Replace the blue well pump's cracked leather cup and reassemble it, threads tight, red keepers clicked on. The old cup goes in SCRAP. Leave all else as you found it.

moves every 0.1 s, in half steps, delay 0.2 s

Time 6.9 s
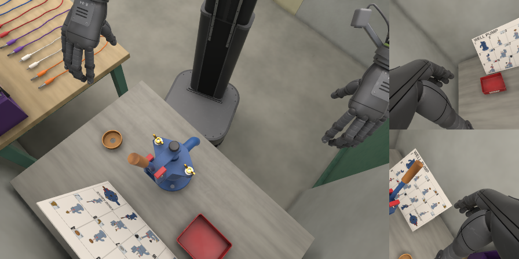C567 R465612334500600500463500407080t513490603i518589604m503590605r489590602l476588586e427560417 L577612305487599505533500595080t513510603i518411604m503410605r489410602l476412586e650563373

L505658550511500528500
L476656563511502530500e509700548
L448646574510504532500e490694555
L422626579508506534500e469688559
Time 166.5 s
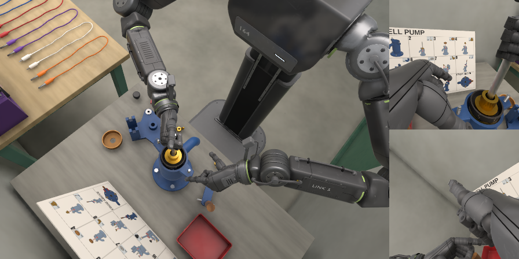C567 R513654303581498442442499419000t555580566i519539546m504537543r489536541l476532546e469655419 L521678298446567551569500573060t513511603i513411604m505464562r492467556l482467550e634640280

R499516506
R499516506
R501516504
R501514504
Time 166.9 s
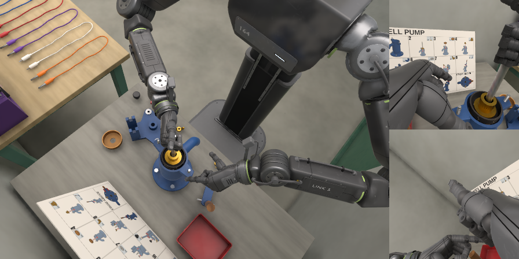C567 R513656303582498442442498418000t555580566i519539546m504537543r489536541l476532546e471657419 L521678298446567551569500573060t513511603i513411604m505464562r492467556l482467550e634640280

R499514506
hold
hold
R501502506
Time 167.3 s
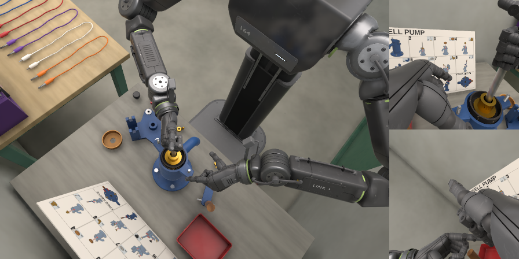C567 R513658303582498442442498418000t555580566i519539546m504537543r489536541l476532546e472658419 L521678298446567551569500573060t513511603i513411604m505464562r492467556l482467550e634640280

hold
hold
hold
hold
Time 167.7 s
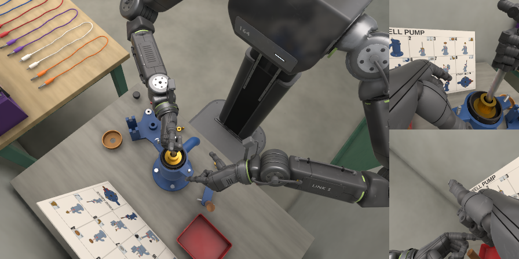C567 R513658303582498442442498418000t555580566i519539546m504537543r489536541l476532546e472659420 L521678298446567551569500573060t513511603i513411604m505464562r492467556l482467550e634640280

R499502506
R499504506
R499506506504500501500
R501508504
R501510504504500499500
R501514506504500499500
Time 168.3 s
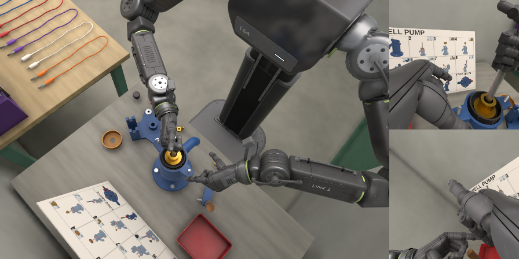C567 R513658303582498442442498418000t555580566i519539546m504537543r489536541l476532546e473660420 L521678298446567551569500573060t513511603i513411604m505464562r492467556l482467550e634640280

R501520506
R501532506
R501542504
R501554504e538532505
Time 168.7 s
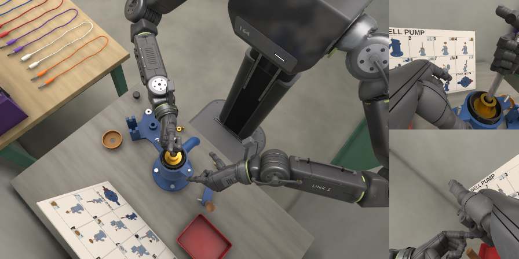C567 R513660303582497442442498418000t555580566i519539546m504537543r489536541l476532546e477663421 L521678298446567551569500573060t513511603i513411604m505464562r492467556l482467550e634640280

R501560504e542532504
R501564504e540530503
R501560504e535522500
R501550504e525516498
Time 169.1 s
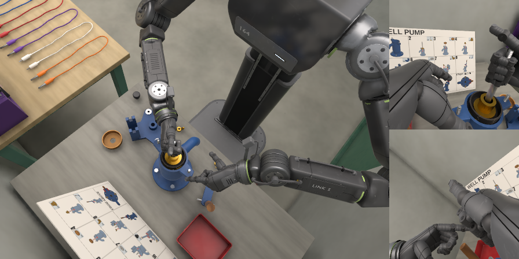C567 R513669303582497443443498418000t555580566i519539546m504537543r489536541l476532546e486670422 L521678298446567551569500573060t513511603i513411604m505464562r492467556l482467550e634640280

R501536504e513508498
R503522505e500500500
Re490494500
hold
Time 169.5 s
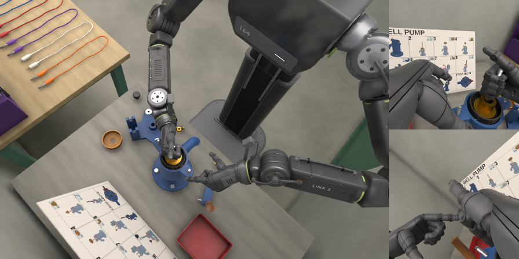C567 R513676303582497443442498418000t555580566i519539546m504537543r489536541l476532546e492674422 L521678298446567551569500573060t513511603i513411604m505464562r492467556l482467550e634640280

hold
hold
R501506506i500501499m500501500r500500501l500500501
Ri499500515m500499517r501498517l500504514
Ri499513534m500511538r501510537l498516526
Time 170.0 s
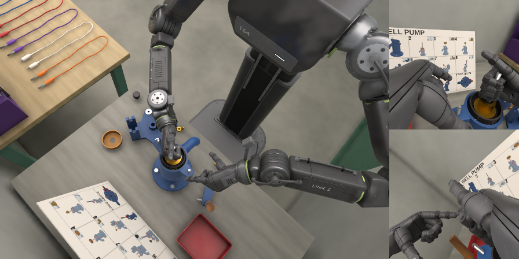C567 R513677303582497442442498418000t555580566i519539546m504537543r489536541l476532546e492674422 L521678298446567551569500573060t513511603i513411604m505464562r492467556l482467550e634640280

Ri500527538m500534548r499528544l497523526
Ri501530528m500541536r499530531l497521517
R500500500i501520511m500528515r499521513l499511506
Ri501509503r499508503l499506502
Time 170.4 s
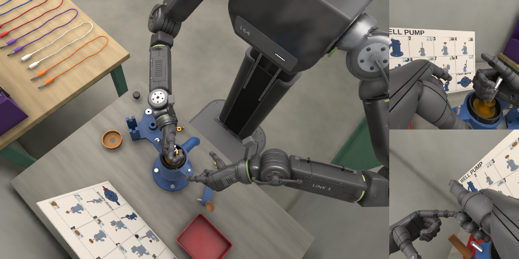C567 R513678304582498442442500418000t554580566i519553582m504552586r490548582l474548573e491673422 L521678298446567551569500573060t513511603i513411604m505464562r492467556l482467550e634640280

Rr500505501
hold
R497498504l500501500
R487494504500500502500t499501501
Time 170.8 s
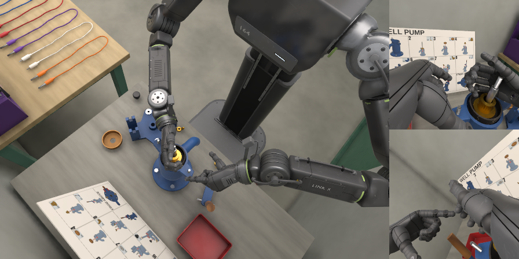C567 R513678304582498442442500418000t554580566i520567588m504571593r489564589l473557577e490673422 L521678298446567551569500573060t513511603i513411604m505464562r492467556l482467550e634640280

R473490505t500500501e475484502
R454488508502500502500e467478504
R437488513 L497500504t499489501i500505501
R424490516 L495504507500496500500t499484501i500511501
